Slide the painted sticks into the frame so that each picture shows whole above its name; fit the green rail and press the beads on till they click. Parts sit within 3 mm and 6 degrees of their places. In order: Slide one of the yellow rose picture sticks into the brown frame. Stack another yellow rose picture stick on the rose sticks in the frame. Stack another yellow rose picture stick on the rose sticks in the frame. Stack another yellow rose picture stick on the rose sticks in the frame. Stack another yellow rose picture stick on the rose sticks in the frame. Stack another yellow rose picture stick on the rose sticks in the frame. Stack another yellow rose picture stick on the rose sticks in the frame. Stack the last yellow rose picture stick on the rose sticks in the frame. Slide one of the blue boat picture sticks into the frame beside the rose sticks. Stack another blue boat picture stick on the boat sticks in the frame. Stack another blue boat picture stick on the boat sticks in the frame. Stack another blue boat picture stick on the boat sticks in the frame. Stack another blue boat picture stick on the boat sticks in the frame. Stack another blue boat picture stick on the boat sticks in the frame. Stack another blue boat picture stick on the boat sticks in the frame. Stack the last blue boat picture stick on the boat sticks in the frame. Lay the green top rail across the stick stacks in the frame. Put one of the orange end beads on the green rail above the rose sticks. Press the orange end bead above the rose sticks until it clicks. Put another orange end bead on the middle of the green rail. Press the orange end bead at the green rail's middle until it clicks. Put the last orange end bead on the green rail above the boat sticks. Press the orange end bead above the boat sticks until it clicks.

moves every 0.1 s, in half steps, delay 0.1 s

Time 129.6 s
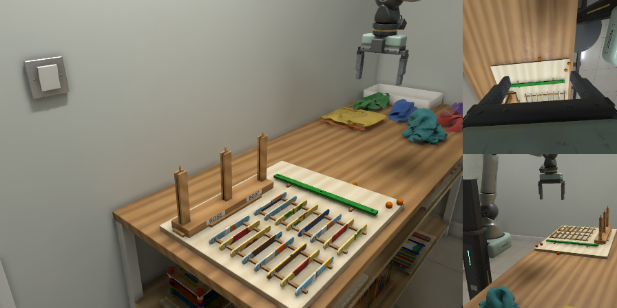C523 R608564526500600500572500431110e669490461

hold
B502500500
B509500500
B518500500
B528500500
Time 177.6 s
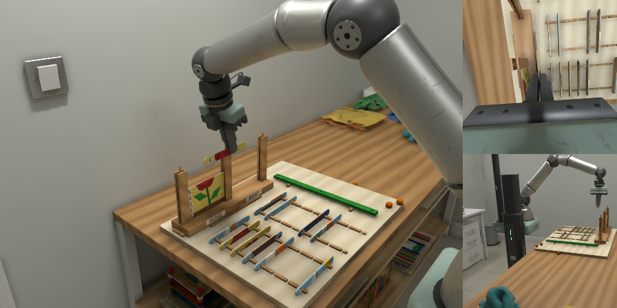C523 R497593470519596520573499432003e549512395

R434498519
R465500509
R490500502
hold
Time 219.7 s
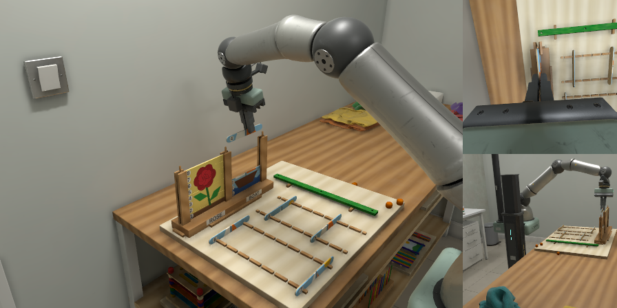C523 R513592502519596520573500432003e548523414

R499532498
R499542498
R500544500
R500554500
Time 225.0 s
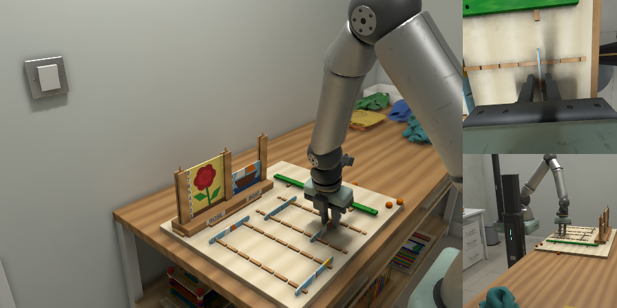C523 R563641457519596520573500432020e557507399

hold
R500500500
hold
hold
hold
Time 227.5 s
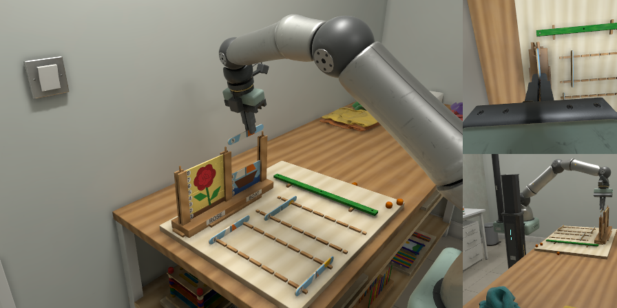C523 R514592502519596520573500432003e548523413

hold
hold
R500520500
R500538500e486512497
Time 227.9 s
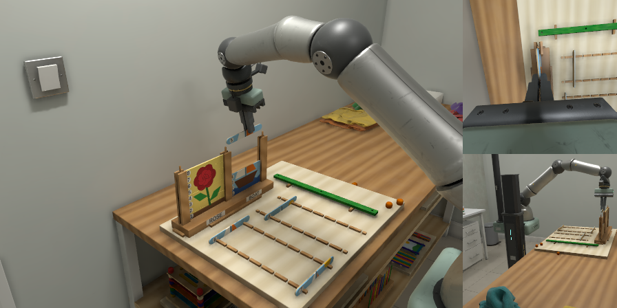C523 R513593503518596521574500432003e547524413

R500548500e484514498
R500552500
R500568500
R498578501
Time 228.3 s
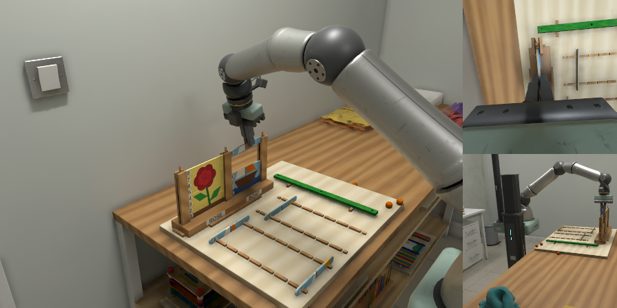C523 R513602502519596520574500432003e545526413

R500566500
R500544500
R500522500
hold
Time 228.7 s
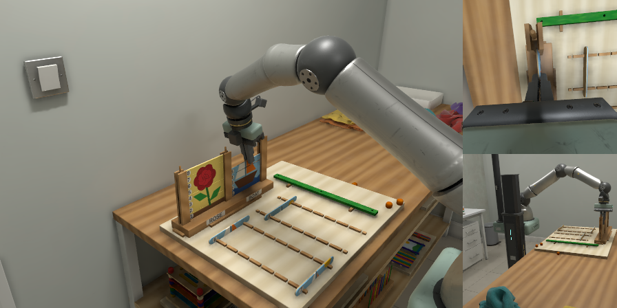C523 R513617502518596520574500432003e542531415

R500504500
hold
R500502500501500497517
hold
hold
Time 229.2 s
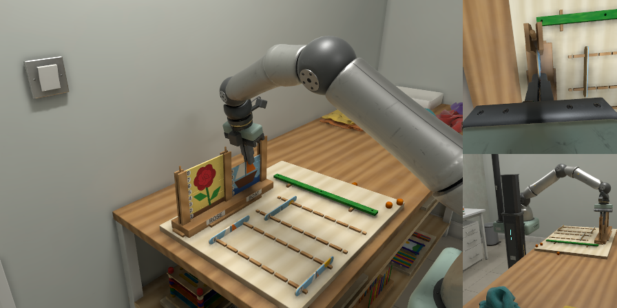C523 R513617502518596520574500432014e542531415

hold
hold
R500500500
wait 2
R500476500
R501450497
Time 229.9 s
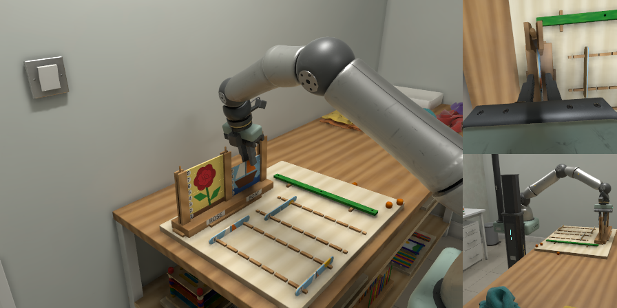C523 R513617502519596520574500432020e542531415

R511430489
R520430479
R530472462
R534524444
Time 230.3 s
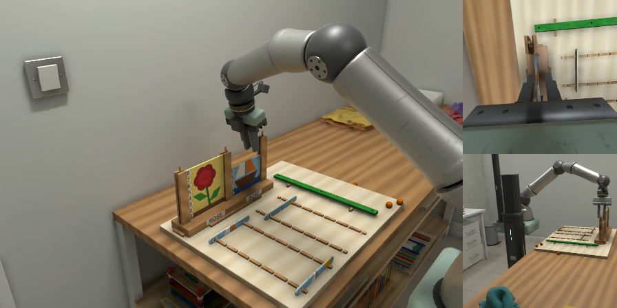C523 R514606501519596521574500432020e546524411

R512546431
R484548425
R466546425
R460542425
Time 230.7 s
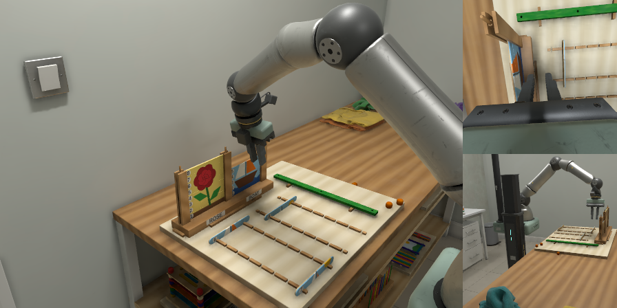C523 R518610488519596521574500432020e546517402

R458542424e473506457
R458544424e473510457
R461548427e475514463
R464552435e473516470
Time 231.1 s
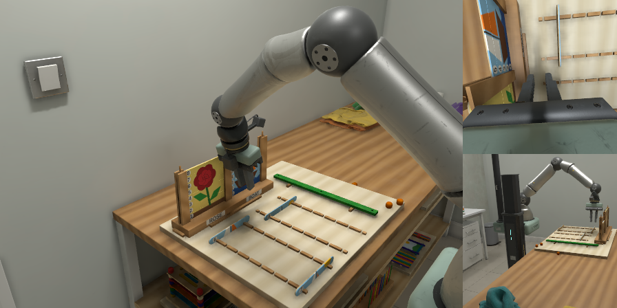C523 R509620471519596521574500432020e541518393

R471550449e476518477
R482542464
R490524480
hold
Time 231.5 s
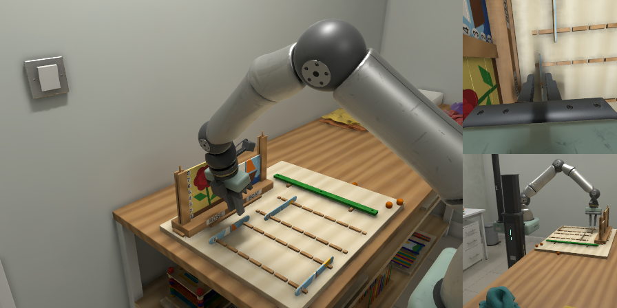C523 R502632457519596520574500432020e536522387

hold
hold
R501526502
R501550502
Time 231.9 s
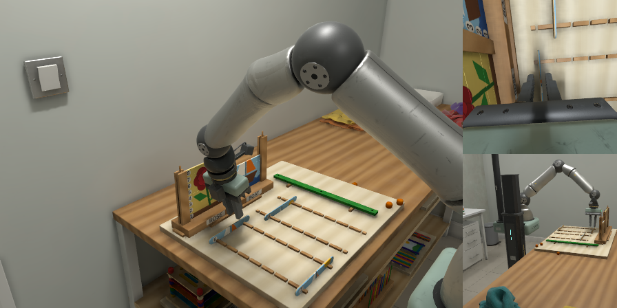C523 R501633456519596521574500432020e535523387

R500544500
R500522500
hold
hold
